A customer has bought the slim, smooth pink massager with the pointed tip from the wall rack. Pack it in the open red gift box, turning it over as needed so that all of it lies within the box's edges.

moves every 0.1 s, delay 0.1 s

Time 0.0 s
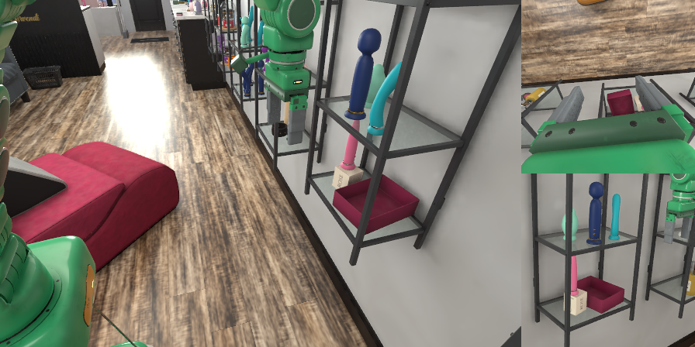C535 R510569387501600500464500593094e450485362

hold
R500502502
R501504505501499499500
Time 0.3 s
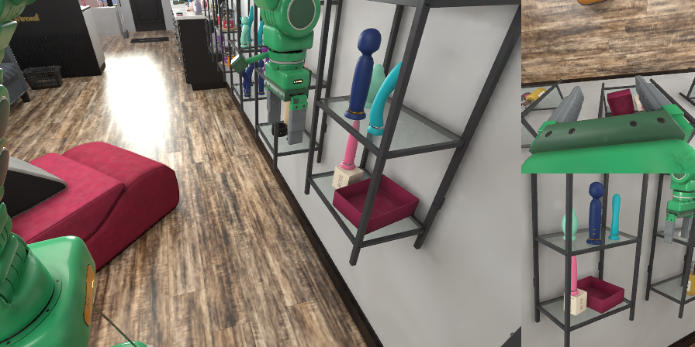C535 R510569387501600500463500593094e450485363

R502508510502499496500
R504512515503498494500
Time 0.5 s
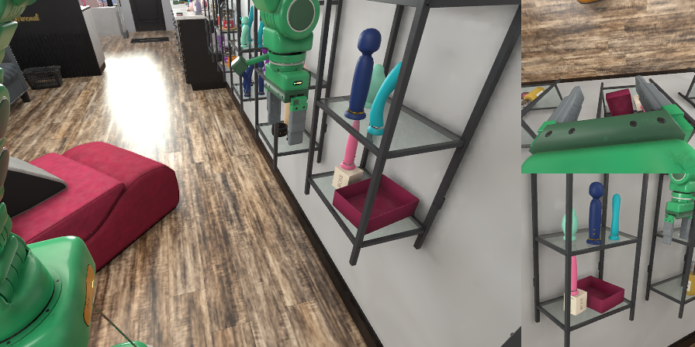C535 R511571389503600501463500593094e449486363

R505516522504497492500
R507519528505497489500
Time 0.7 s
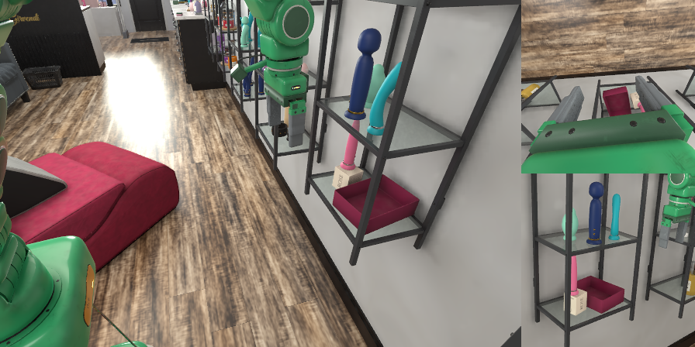C535 R512575395510599505460500592094e448487365

R508523533505496488500
R509526537506496486500
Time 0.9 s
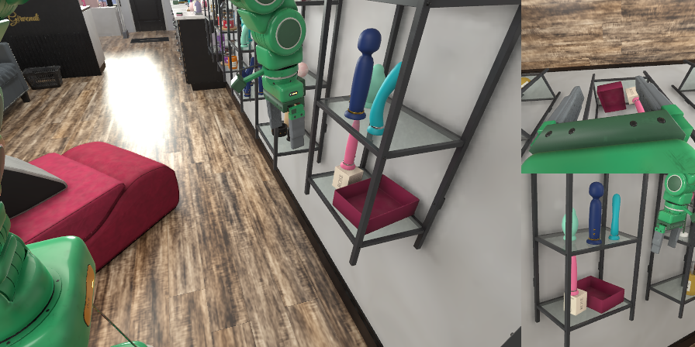C535 R514580401517598508458500591094e446489369

R509527539507496485500
R508527539508495485500
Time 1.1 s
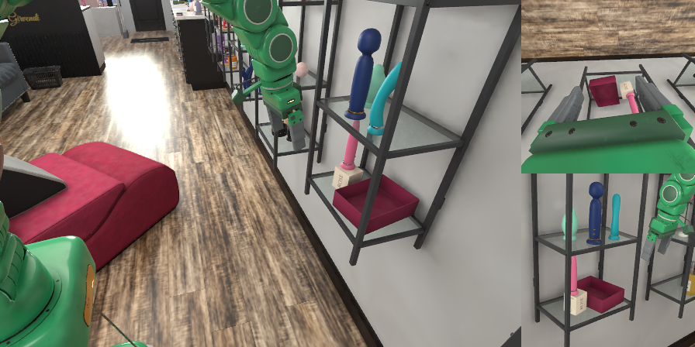C535 R516586409526596513455500589094e445492373

R508525538508495486500
R507523534507496487500
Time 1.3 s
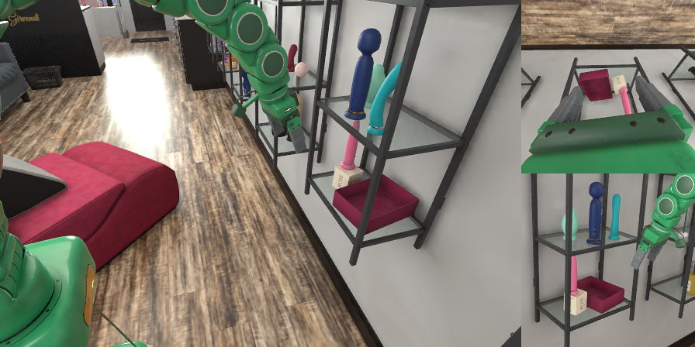C535 R517592418535592520452500588094e444496377

R507519529506497489500
R505516523505497491500
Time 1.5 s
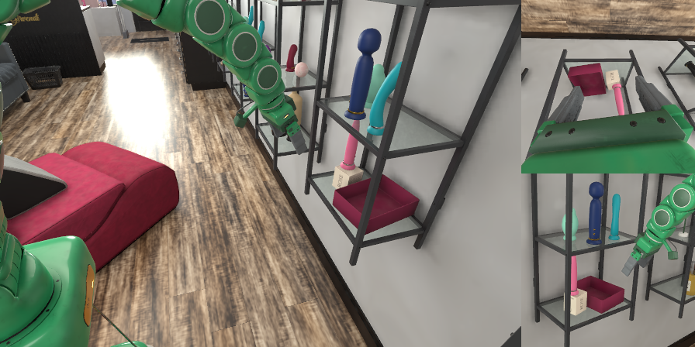C535 R519597424542587524450500587094e444499380

R504511517504498493500
R502506512503498495500
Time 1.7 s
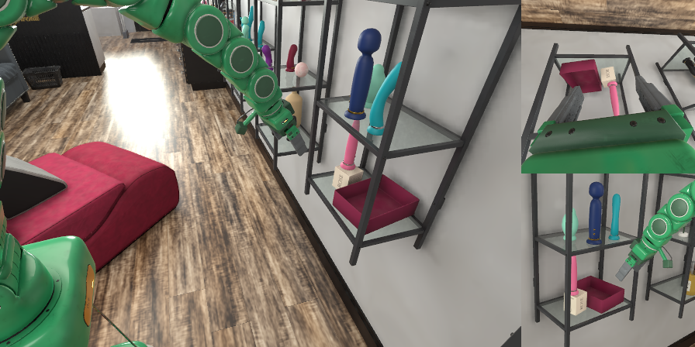C535 R520599428546585527448500586094e444502382

R501503507
hold
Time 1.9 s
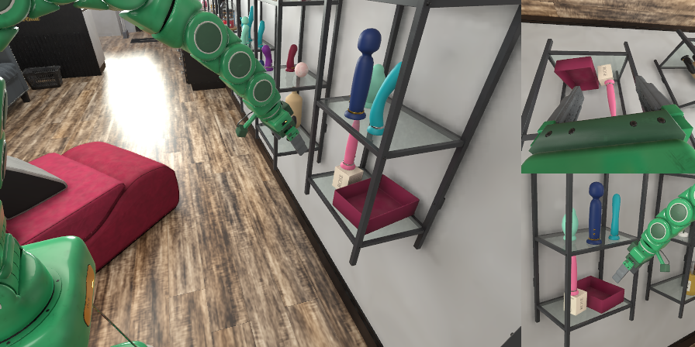C535 R520600430547583529447500585094e444502383

hold
R501501500
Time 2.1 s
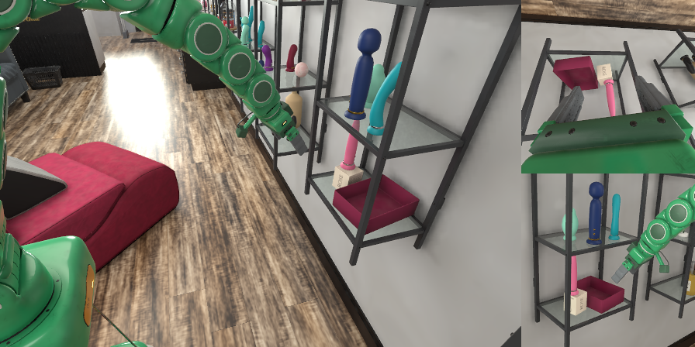C535 R520600430547583529447500585094e444502383

R505503502501500499500
R509506504501500498500
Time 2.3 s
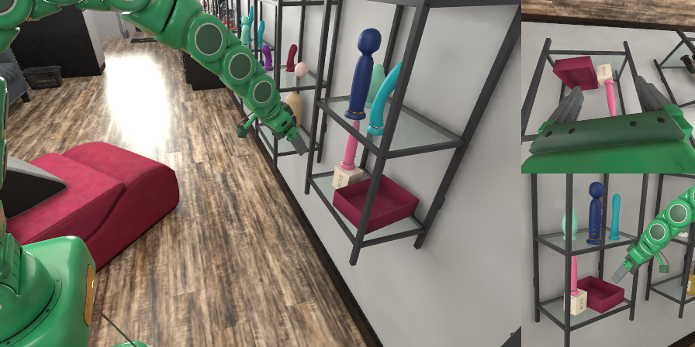C535 R521601430548583530447500585094e445503383

R514509507502500497500
R520512510503501496496
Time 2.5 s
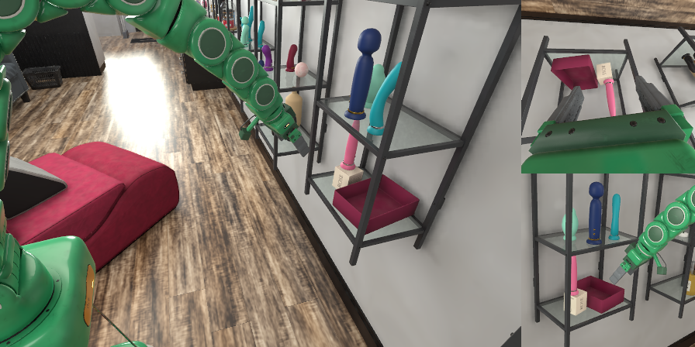C535 R524603432549581531447500585094e447505384

R524514512503501494500
R527515513503500494497
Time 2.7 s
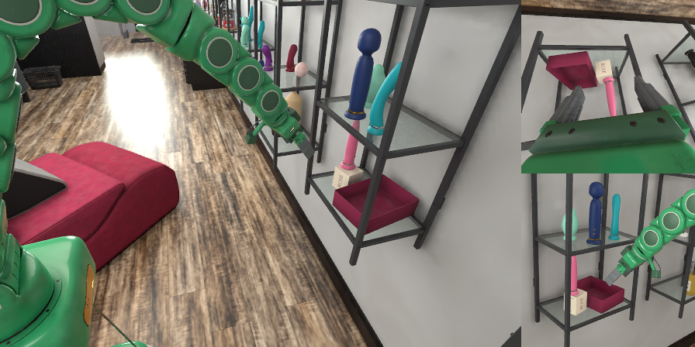C535 R529606434553579532448500585090e451509387

R530517515504500493500
R532518517505500492497
